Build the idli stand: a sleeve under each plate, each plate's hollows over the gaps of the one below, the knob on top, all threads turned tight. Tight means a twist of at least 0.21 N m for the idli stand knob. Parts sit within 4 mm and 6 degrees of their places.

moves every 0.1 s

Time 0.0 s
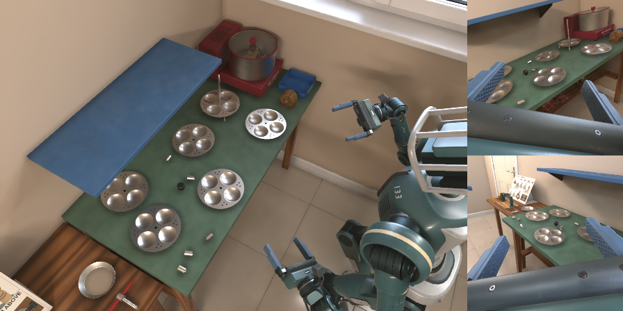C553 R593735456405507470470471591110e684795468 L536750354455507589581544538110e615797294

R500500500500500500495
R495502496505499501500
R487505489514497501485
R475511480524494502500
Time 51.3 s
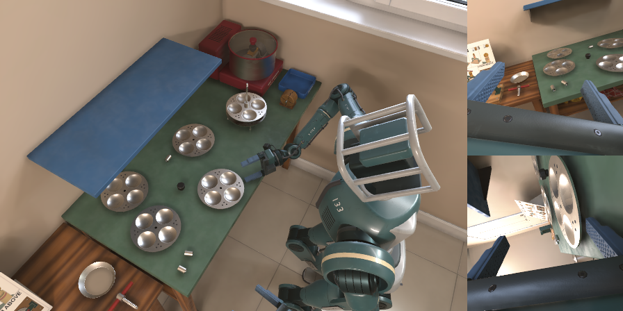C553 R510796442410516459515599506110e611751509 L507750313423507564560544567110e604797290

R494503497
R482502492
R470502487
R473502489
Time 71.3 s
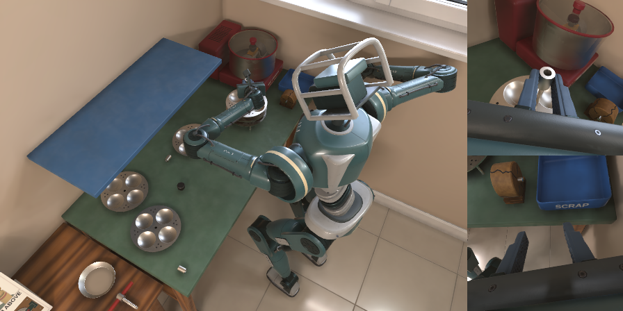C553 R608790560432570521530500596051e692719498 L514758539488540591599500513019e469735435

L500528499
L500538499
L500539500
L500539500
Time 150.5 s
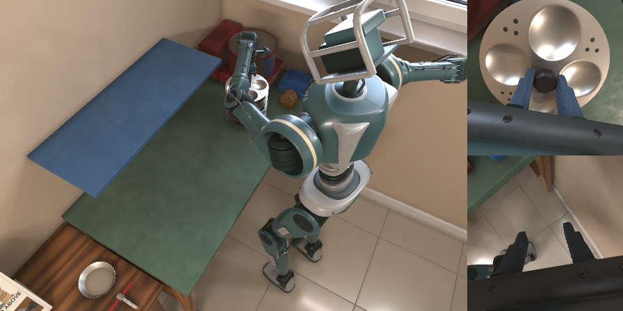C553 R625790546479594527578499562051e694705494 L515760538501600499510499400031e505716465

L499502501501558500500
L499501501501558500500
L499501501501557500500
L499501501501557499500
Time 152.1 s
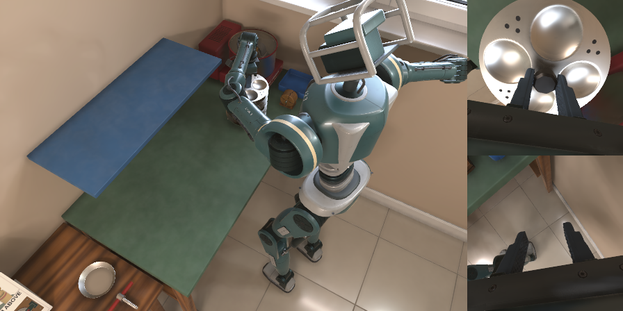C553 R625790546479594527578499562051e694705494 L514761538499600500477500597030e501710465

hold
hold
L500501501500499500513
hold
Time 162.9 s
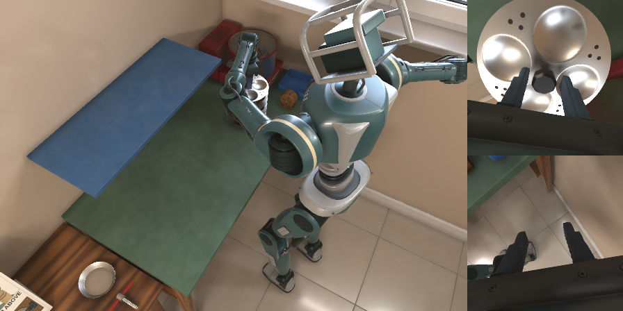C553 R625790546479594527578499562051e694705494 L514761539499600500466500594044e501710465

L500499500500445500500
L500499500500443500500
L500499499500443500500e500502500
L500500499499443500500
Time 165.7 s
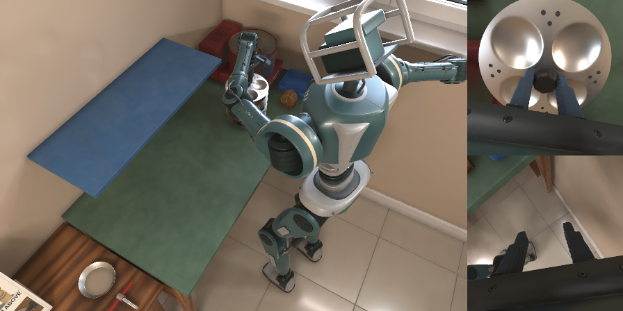C553 R625790546479594527578499562051e694705494 L514761538500600499426499432031e504714465

L500502501501558499500e495494499
L500502501500558499500
L500502501500558500500
L500502501501557500500
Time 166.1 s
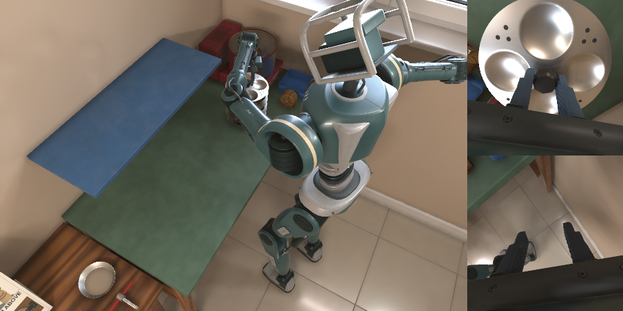C553 R625790546479594527578499562051e694705494 L514761538499600499400499509031e502712465

L500502501501557500500
L500502501501557500500
L500502501500558500500
L500501501500556500500e498496500
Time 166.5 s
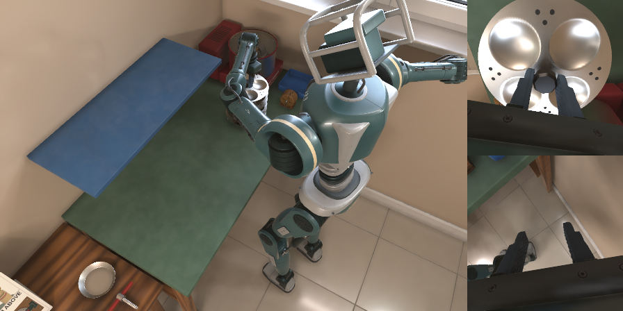C553 R625790546479594527578499562051e694705494 L514761538499600500431499572031e501711465

L500501501500548500500
L500501501501535499500
L500501501501520499500
hold
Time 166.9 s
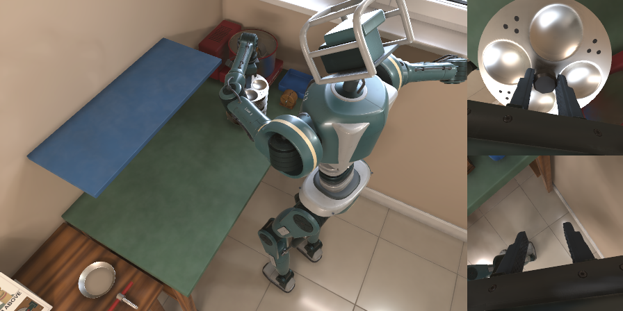C553 R625790546479594527578499562051e694705494 L514761538500600500477499597031e500710464

L500501501500501500500
hold
hold
L500501501500500500513
hold
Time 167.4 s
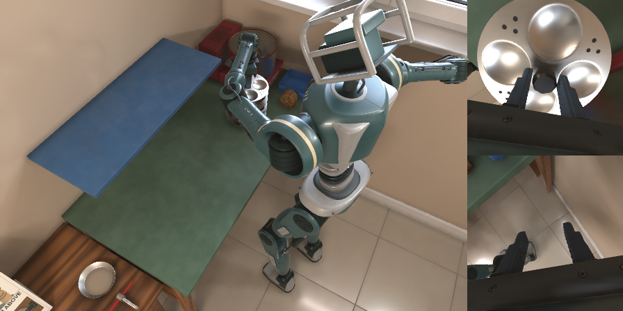C553 R625790546479594527578499562051e694705494 L514761539500600500478499597041e500710464

hold
hold
L500500500500496500500
L500500500500477500500
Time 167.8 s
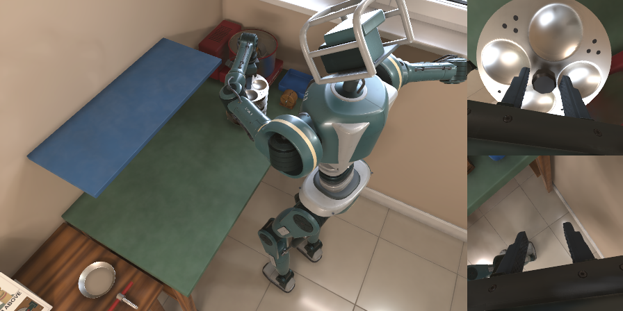C553 R625790546479594527578499562051e694705494 L514761539499600500476499597044e501710465

L500500500500456500500e500500500
L500499500499445500500
L500499500499443501500
L500500499499443500500
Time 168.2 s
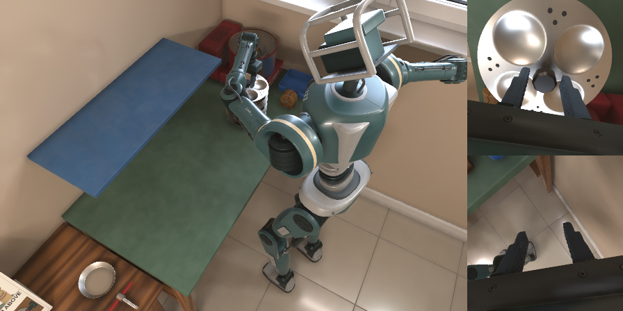C553 R625790546479594527578499562051e694705494 L515761539499600500413499550044e502711465

L500500499500443500500
L499500500500443500500
L500500500499443500500e503502501
L501500500499442500500
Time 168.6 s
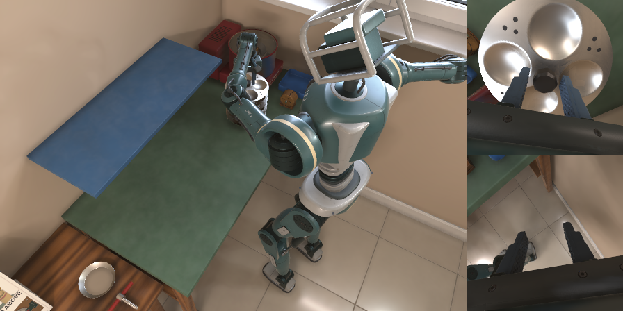C553 R625790546479594527578499562051e694705494 L514761538500600499402500480044e502713465

L500500500500443501500
L500500500500443500500
L500500500500443500500e501503500
L501500500499443500500
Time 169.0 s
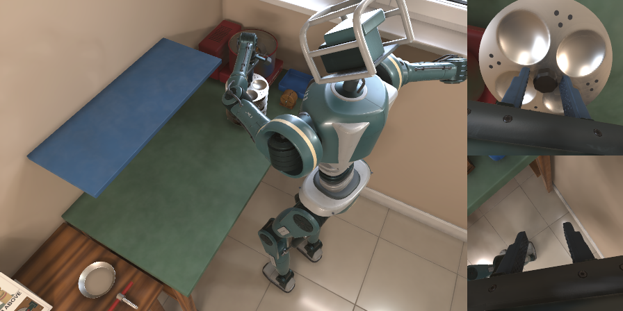C553 R625790546479594527578499562051e694705494 L514761538500600499457500410044e503714465

L501500500499443500500
L500501500499442500500
L500501500500444501500
L500500500500453501500
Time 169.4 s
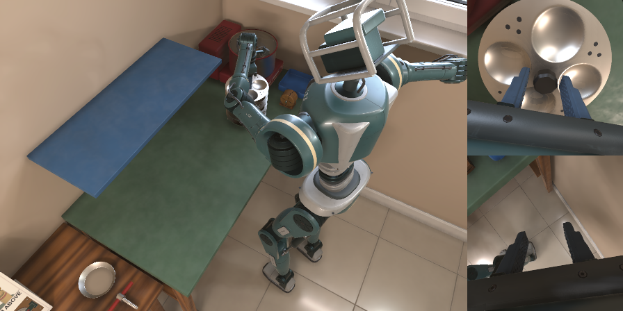C553 R625790546479594527578499562051e694705494 L514761539501600499526499404044e505717465

L500500500500465500484e499502499
L500500500500480500500
hold
hold
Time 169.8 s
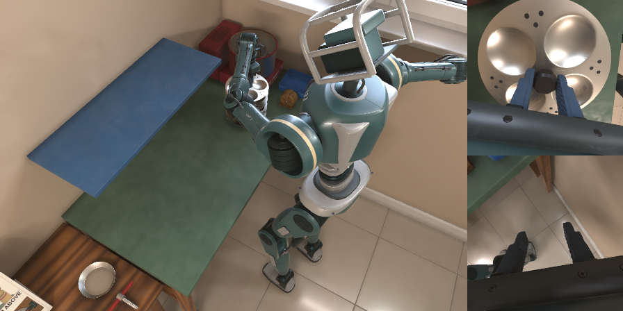C553 R625790546479594527578499562051e694705494 L515761538501600500557500418031e505717465

L500500500500504500495
L500500500500523500500
L500501500500544500500
L500501500500555499500
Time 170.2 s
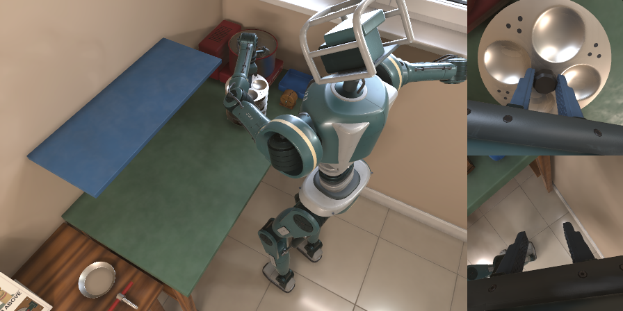C553 R625790546479594527578499562051e694705494 L515761538500600499519499402031e505716465

L500501500501557499500
L500501500501557499500
L499501501501557500500e496493500
L499501501501558500500
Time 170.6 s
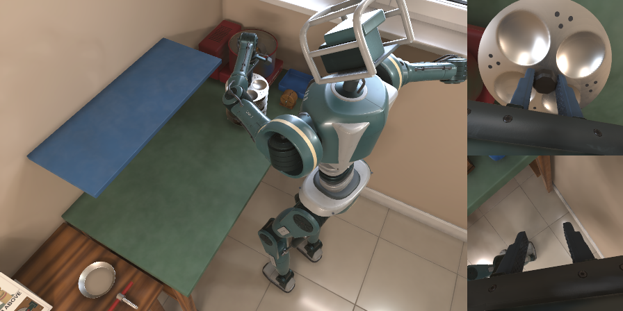C553 R625790546479594527578499562051e694705494 L515761538500600499441499419031e504714465

L499501501501557500500
L500501501501557499500
L500501501501557499500
L500501501501558499500
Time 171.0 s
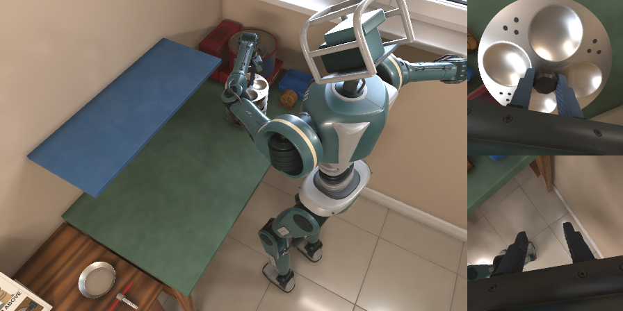C553 R625790546479594527578499562051e694705494 L514761538499600499401499488031e503713465

L500501501501558499500
L500501501500557499500e497494500
L500501501500557499500
L500501501500557499500
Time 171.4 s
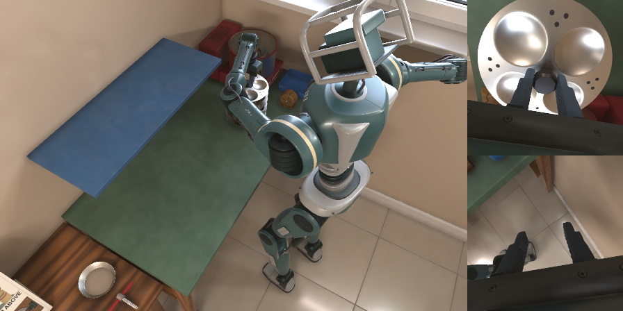C553 R625790546479594527578499562051e694706494 L514762538499600500424499565031e501711465

L500501501501556499500
L500501501501547500500
L500501501500536500500
L500501501500521500500
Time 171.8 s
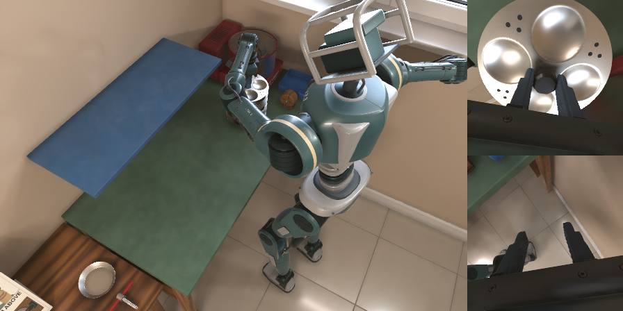C553 R625790546479594527578499562051e694705494 L514762538499600500475500597031e501710465

hold
hold
hold
L500501501500500500513
hold
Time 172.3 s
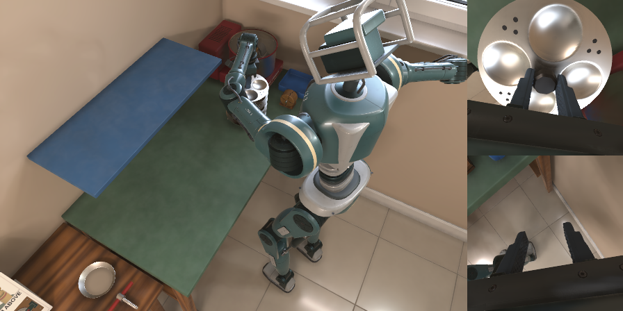C553 R625790546479594527578499562051e694705494 L514762538499600500478500598031e501710465

hold
hold
L501499500500487500500
L501499500500466500500e500499500
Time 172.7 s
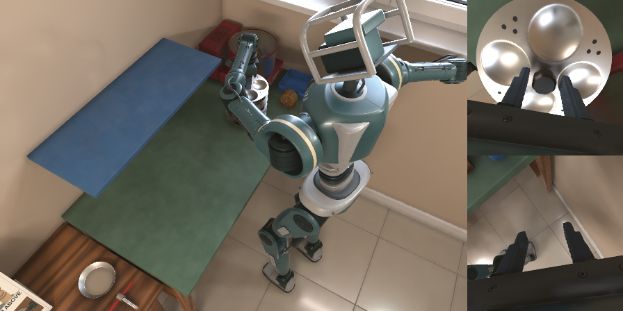C553 R625790546479594527578499562051e694705494 L514762539499600500472500596044e501710465

L500499500500450500500
L499499500500444500500
L500500499500443500500
L501500500499443500500
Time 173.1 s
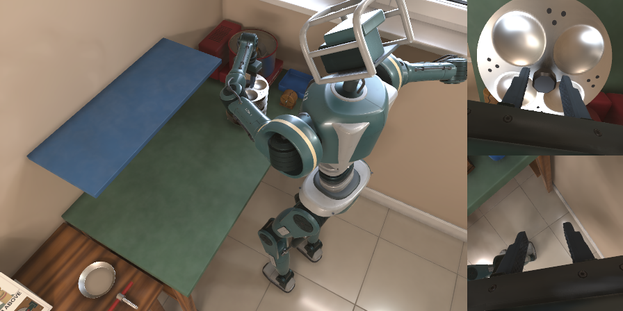C553 R625790546479594527578499562051e694705494 L514761538499600500414499551044e501711465

L500500500499443500500e503501501
L500500500499443500500
L499500499500443501500
L500500500500443500500
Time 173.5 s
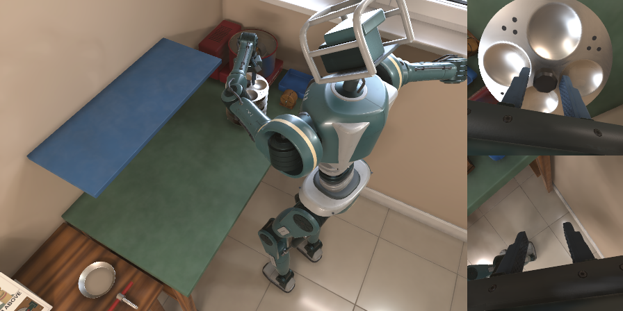C553 R625790546479594527578499562051e694705494 L514761538500600499404499472044e502713465

L500500500500443500500
L501500500499443500500
L501501500499443500500e502502500
L500500500500443500500
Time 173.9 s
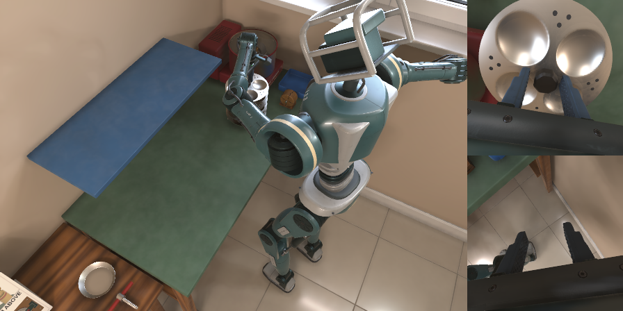C553 R625790546479594527578499562051e694705494 L515761538500600499455499411044e504714465

L499500500500443500500
L500500500499444500500
L501500500499449500500
L501500500500458501500
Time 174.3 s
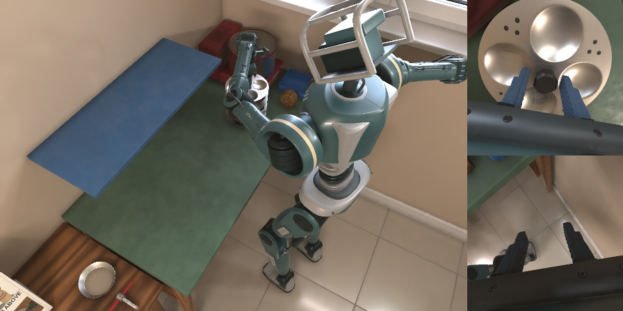C553 R625790546479594527578499562051e694705494 L515761539501600499531499405044e505717465

L500500500500472501484
L500500500500487500500
hold
hold
